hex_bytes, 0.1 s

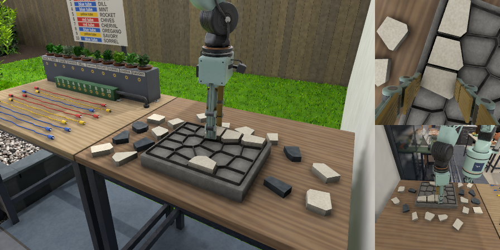R 84 394 780, 0 100 1, -34 1 -94, 68. Camera 472, -1 44 90, 100 2 0

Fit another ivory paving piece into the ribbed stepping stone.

8008008097FD7FA8008EB
